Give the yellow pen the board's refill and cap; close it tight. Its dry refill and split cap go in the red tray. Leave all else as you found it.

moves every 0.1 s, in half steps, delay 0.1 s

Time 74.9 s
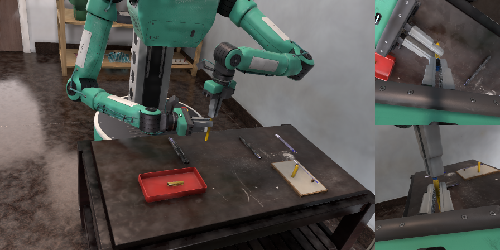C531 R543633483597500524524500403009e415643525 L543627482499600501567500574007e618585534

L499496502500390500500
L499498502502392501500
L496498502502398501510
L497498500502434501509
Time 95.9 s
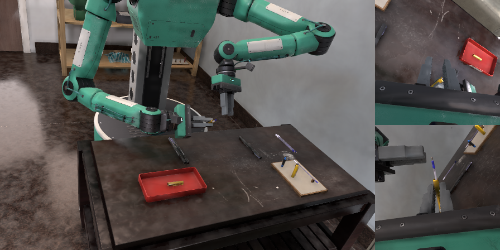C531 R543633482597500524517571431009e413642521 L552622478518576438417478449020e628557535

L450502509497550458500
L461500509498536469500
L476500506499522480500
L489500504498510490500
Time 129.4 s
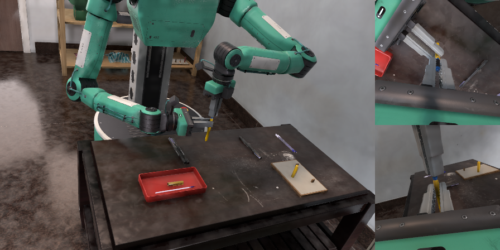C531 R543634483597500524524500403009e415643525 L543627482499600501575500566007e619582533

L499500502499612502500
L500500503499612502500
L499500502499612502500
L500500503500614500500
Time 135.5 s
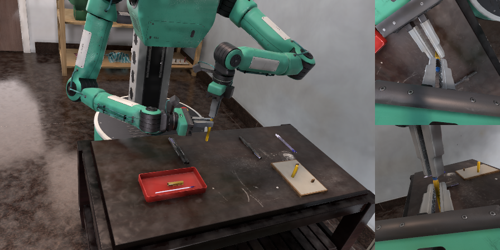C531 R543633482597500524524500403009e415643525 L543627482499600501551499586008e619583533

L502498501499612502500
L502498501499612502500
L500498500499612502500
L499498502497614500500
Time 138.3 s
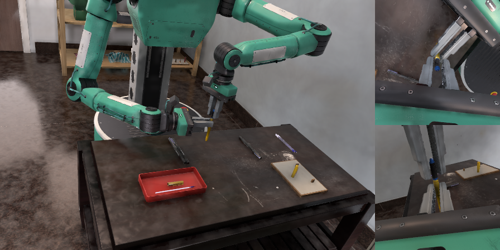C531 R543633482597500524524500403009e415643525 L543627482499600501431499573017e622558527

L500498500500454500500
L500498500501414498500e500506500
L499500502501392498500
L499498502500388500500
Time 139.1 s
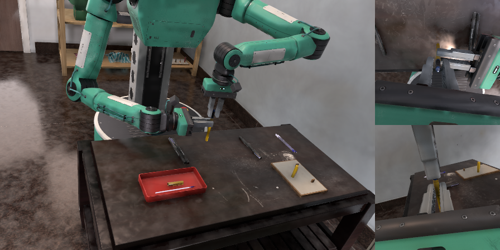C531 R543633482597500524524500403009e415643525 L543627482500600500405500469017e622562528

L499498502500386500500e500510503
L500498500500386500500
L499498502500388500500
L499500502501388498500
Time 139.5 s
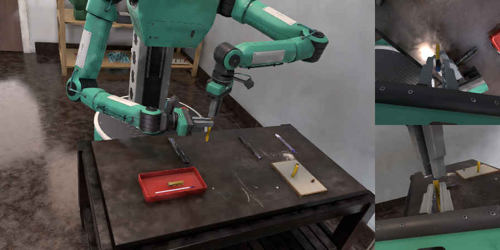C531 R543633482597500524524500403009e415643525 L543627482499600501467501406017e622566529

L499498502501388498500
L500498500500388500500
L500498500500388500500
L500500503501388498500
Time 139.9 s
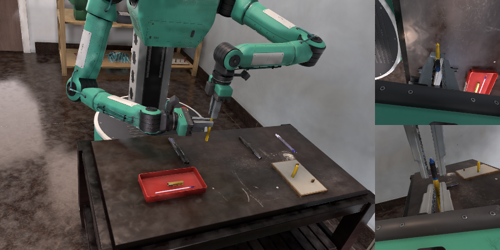C531 R543633482597500524524501403009e415643525 L543627482499600501537501407017e622569530

L499500502501388498500
L499498502501388498500
L500498500500388500500
L500498500500388500500
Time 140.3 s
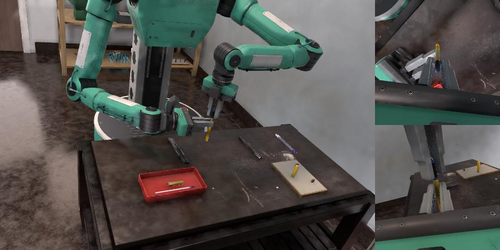C531 R543633482597500524524500403009e415643525 L543627482499600501593501463017e621574531

L499498502501388498500e495518503
L499498502501388498500
L499498502501388498500
L499500502501388498500
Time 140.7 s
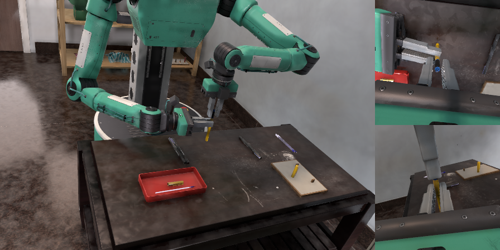C531 R543633482597500524524500403009e415643525 L543627482499600501591500542017e620578532

L499500502501388498500
L500498500500394500500
L502498501500432500500
hold
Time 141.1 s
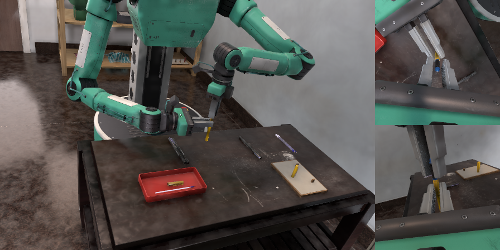C531 R543633482597500524524501403009e415643525 L543627482499600501534500594017e618584534

hold
hold
L499498502501500498484
hold
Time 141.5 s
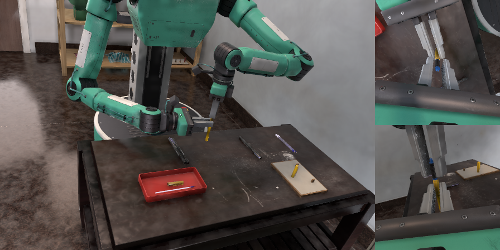C531 R543633482597500524524500403009e415643525 L543627482499600501523500597017e618585534

hold
L499500502500508500500
L499500502500544500500
L499500502499586502500
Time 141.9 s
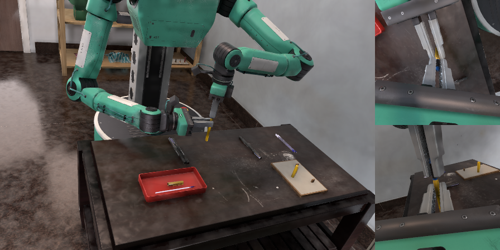C531 R543633483597500524524500403009e415643525 L543627482500600501524499597007e618585534

L499498502499608502500
L499498502499610502500
L499500502499610502500
L499500502499610502500
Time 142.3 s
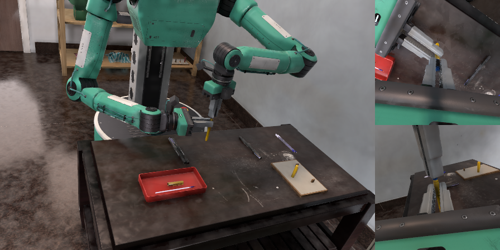C531 R543633483597500524524500403009e415643525 L543627482500600501581499559007e619580532

L500500503500610500500
L499498502500610500500
L499500502499612502500
L499500502500612503500
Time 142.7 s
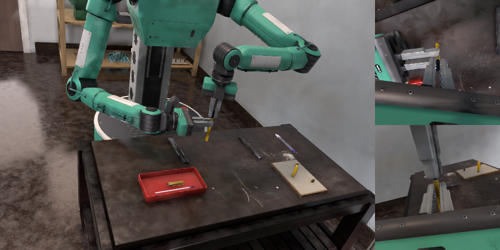C531 R543633483597500524524500403009e415643525 L543627482500600501599500484007e620575531

L500500503500610503500
L500500503499610502500
L500500503499612502500
L499500502500612500500e502472491
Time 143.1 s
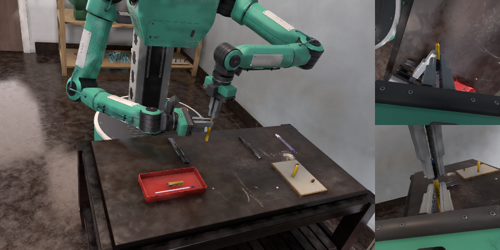C531 R543634483597500524524500403009e415643525 L543628482499600501556501417007e621571530

L500500500500610500500
L500500500500610500500
L500500503499612502500
L500500503499612502500
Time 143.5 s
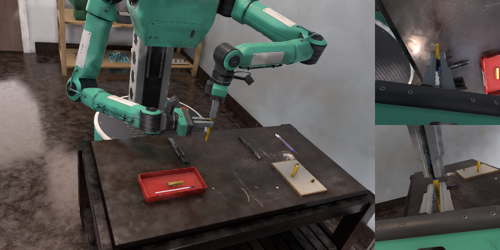C531 R543634482597500524524501403009e415643525 L542628482500600501470501405007e622565529

L500500503499610502500
L500500500500610500500
L500500500500612500500
L500500500500610500500
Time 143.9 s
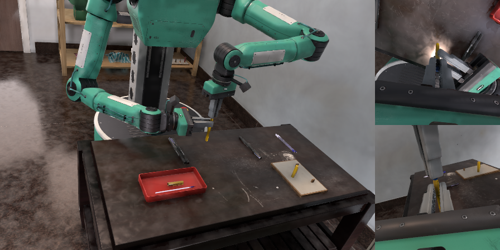C531 R543634483597500524524500403009e415643525 L543628482499600501416500446007e622563528

L500500503499596502500
L500500503499582502500
L500500503500574500500
L500500500500568500500
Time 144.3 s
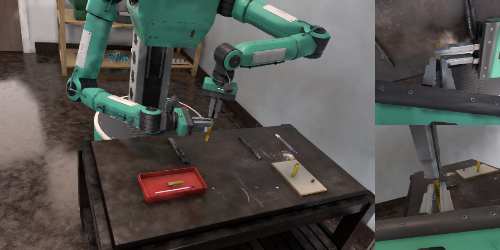C531 R543634482597500523523500403009e415643525 L543628482499600501401499513008e622560528

L500500500498544499500
hold
hold
L500500500500500500500
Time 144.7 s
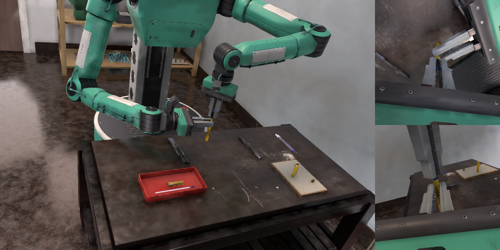C531 R543634482597500523523500403009e415643525 L543628482500600501410499544008e621559527

hold
hold
L499500502500500500513
hold
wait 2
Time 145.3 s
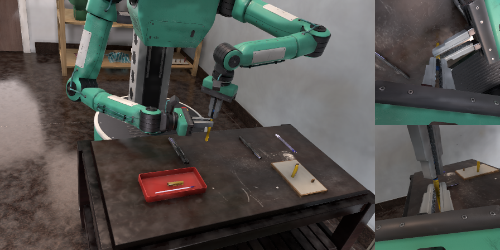C531 R543634482597500523523500403009e415643525 L543628482500600502411499545007e621559527

hold
hold
L500494500500498500508
L500486500
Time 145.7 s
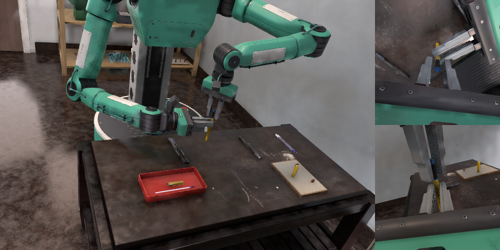C531 R543633482597500524524500403009e415643525 L543628482500600502411499545020e621559527

L500472500
L503452500
L514438496500496500500
L548452481498486499500
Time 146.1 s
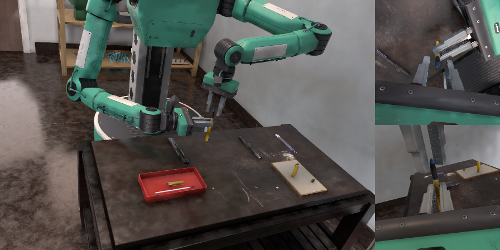C531 R543633482597500524524500403009e415643525 L543623482500600502410499544028e622556527

L583478468498476499500
L606494462500468500500
L612498459500466500500e539492550
L613500458498466499500e532492543
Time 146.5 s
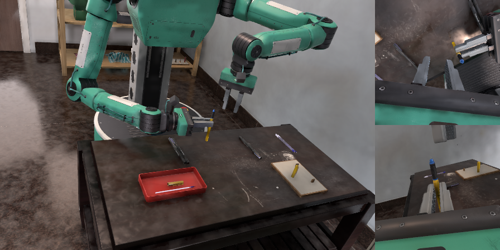C531 R543633482597500524524501403009e415643525 L558616477500600501405499530028e629553535

L613504458498466499500e525498538
L612518459498466499500e519506530
L608534461500466497500
L599552464500466497500
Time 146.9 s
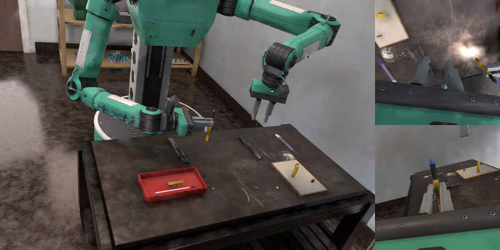C531 R543633483597500524524500403009e415643525 L582618468499600501400499505028e634552543

L595562466498466499500
L591568468498466499500
L588568468498466499500
L576562473498470499500
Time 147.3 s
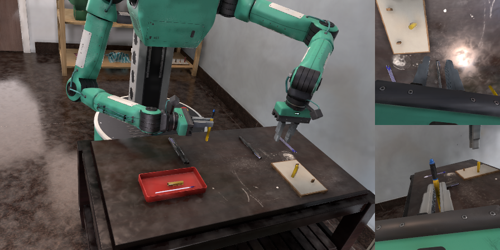C531 R543633482597500524524500403009e415643525 L603630461500600501402500480028e635558545

L563552476498476499500
L544534483498484499500
L526520488497490497500
L511508496
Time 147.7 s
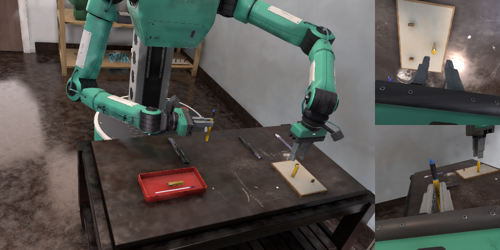C531 R543633482597500524524500403009e415643525 L617642456500600501407500462028e633564544

hold
L499496502500500500500
L497496500
L498498499
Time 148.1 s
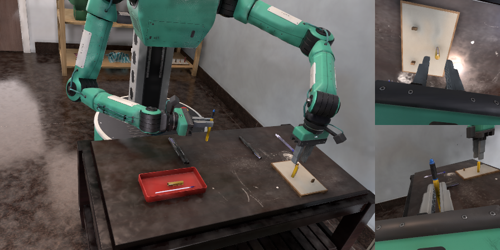C531 R543633483597500524524500403009e415643525 L618643456500600500408500461028e633564544

L498506499
L500518500
L500528500
L500534500
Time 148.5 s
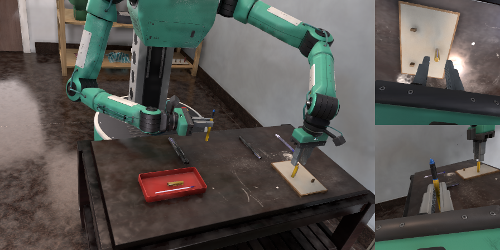C531 R543633483597500524524500403009e415643525 L618646455500600500408500461028e633565543

L499532502
L500522503
L499510502
hold
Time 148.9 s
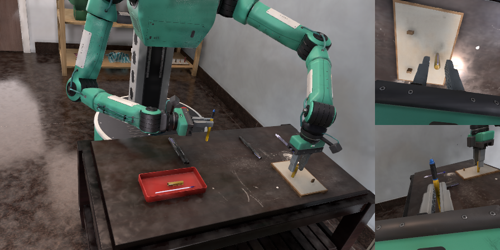C531 R543633483597500524524500403009e415643525 L619652455500600500408500461028e631568543

hold
L500498500500500500472
hold
hold
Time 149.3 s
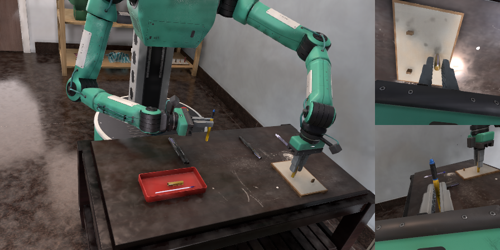C531 R543633482597500524524500403009e415643525 L619652455500600500408500461010e631568542

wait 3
L499484502
L499468502
L497442503
L490422505
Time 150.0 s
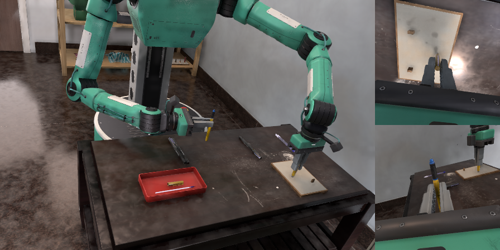C531 R543633482597500524524500403009e415643525 L619649455500600500408500461010e632567543

L467412514500502500500
L439420524502504501500
L413432533502506501500
L395444539502506501500e503472500
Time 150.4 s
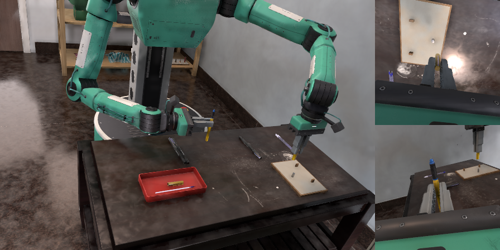C531 R543633483597500524524500403009e415643525 L612633458500600500407500463010e635560546

L385450541502506501500
L387452542502506501500
L386452544502508501500
L384452543502508501500
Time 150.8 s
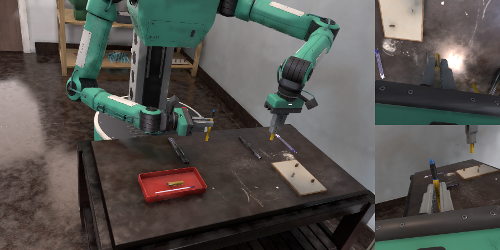C531 R543633482597500524524500403009e415643525 L590622466500600500406500467010e635554545

L384452543502506501500
L384452543502506501500
L383462544502506501500e470484455
L387474542502506501500e464484450
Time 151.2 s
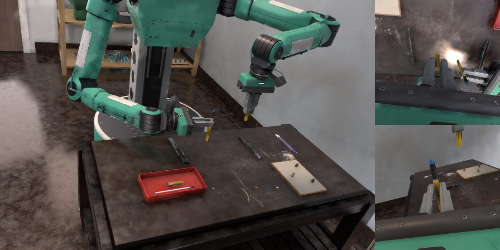C531 R543633482597500524524500403009e415643525 L566613474500600500404500471010e631551539

L402488537502506501500e464494453
Re503502500 L421500530502506501500
L452510519e478512476
L478514510
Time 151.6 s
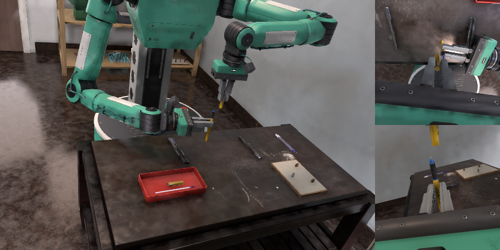C531 R543633482597500524524501403009e415643525 L544610481500600501403500476010e623549528

L493516505
hold
hold
hold
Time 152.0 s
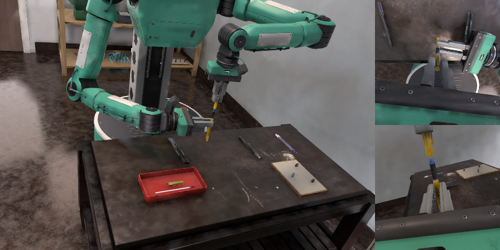C531 R543633482597500524524500403009e415643525 L543612482499600501403500476010e623551528

L499500502
L499504502
L500508500499500502500
L500510500
L499510502
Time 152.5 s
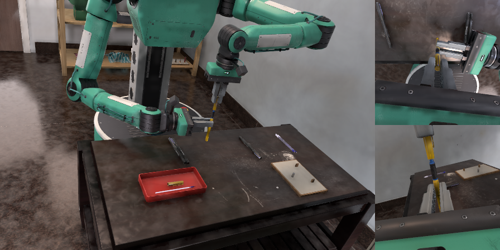C531 R543633482597500524524500403009e415643525 L543614482499600501403499476010e623552528

L499510502
L499508502
L500508500
L499508502
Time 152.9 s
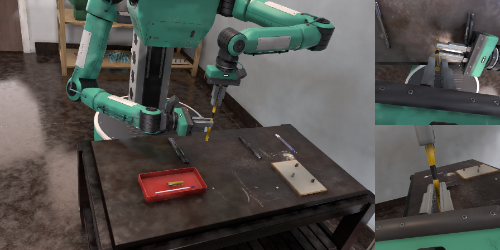C531 R543633482597500524524500403009e415643525 L542616482499600501403499476010e623553528

L499510502
L499508502
L500508500
L499508502
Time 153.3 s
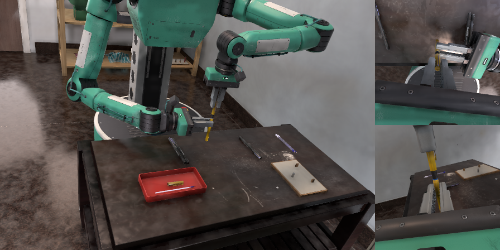C531 R543633482597500524524500403009e415643525 L542618482499600501403499476010e622554528

L499510502
L499510502
L500510500
L500510500
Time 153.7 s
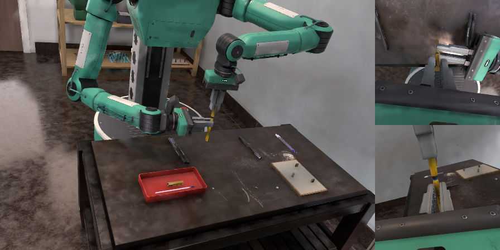C531 R543633482597500524524501403009e415643525 L542620482499600501403499476010e622555528

L499510502
L499508502
L499506502
L500506500
